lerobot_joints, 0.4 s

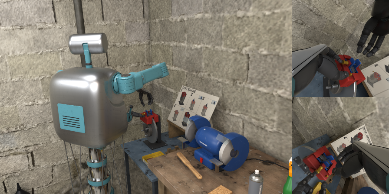R joints 99 19 -109 103 65 -98 110, 460 -136 344, -17 -20 -97, 86 -51 -4, 32, tips 15 23 125, 21 71 126, 4 71 126. L joints 32 -4 -90 88 -44 -92 172, 406 -118 272, 75 -58 -31, -59 -80 8, 21, tips 15 -22 125, 15 -72 126, 6 -44 74. Torso joints 425. Base. Camera -1051 -917 909, 85 44 -29, 45 -89 -5
{"right_j1.pos": 98.9, "right_j2.pos": 19.2, "right_j3.pos": -109.3, "right_j4.pos": 102.8, "right_j5.pos": 65.2, "right_j6.pos": -98.5, "right_j7.pos": 110.3, "right_grip.pos": 34, "right_thumb_x.pos": 15.0, "right_thumb_y.pos": 23.3, "right_thumb_z.pos": 124.5, "right_index_x.pos": 21.1, "right_index_y.pos": 70.6, "right_index_z.pos": 125.7, "right_middle_x.pos": 3.9, "right_middle_y.pos": 71.0, "right_middle_z.pos": 125.5, "left_j1.pos": 32.0, "left_j2.pos": -3.6, "left_j3.pos": -89.8, "left_j4.pos": 88.2, "left_j5.pos": -43.6, "left_j6.pos": -92.1, "left_j7.pos": 171.6, "left_grip.pos": 22, "left_thumb_x.pos": 15.0, "left_thumb_y.pos": -21.7, "left_thumb_z.pos": 124.6, "left_index_x.pos": 15.2, "left_index_y.pos": -72.3, "left_index_z.pos": 125.7, "left_middle_x.pos": 6.4, "left_middle_y.pos": -43.5, "left_middle_z.pos": 74.1, "t1.pos": 425.5, "forward.pos": 0.0, "left.pos": 0.0, "turn_left.pos": 0.0}

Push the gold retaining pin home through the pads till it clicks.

{"right_j1.pos": 105.0, "right_j2.pos": 31.8, "right_j3.pos": -108.3, "right_j4.pos": 114.6, "right_j5.pos": 67.1, "right_j6.pos": -100.5, "right_j7.pos": 107.3, "right_grip.pos": 47, "right_thumb_x.pos": 15.1, "right_thumb_y.pos": 17.2, "right_thumb_z.pos": 124.4, "right_index_x.pos": 21.1, "right_index_y.pos": 77.3, "right_index_z.pos": 125.1, "right_middle_x.pos": 3.9, "right_middle_y.pos": 76.8, "right_middle_z.pos": 124.7, "left_j1.pos": 35.4, "left_j2.pos": -5.1, "left_j3.pos": -89.2, "left_j4.pos": 95.4, "left_j5.pos": -40.3, "left_j6.pos": -99.6, "left_j7.pos": 161.5, "left_grip.pos": 30, "left_thumb_x.pos": 15.2, "left_thumb_y.pos": -17.1, "left_thumb_z.pos": 124.5, "left_index_x.pos": 15.1, "left_index_y.pos": -77.3, "left_index_z.pos": 125.9, "left_middle_x.pos": 5.7, "left_middle_y.pos": -43.9, "left_middle_z.pos": 73.8, "t1.pos": 425.8, "forward.pos": 0.2, "left.pos": -0.2, "turn_left.pos": 0.0}
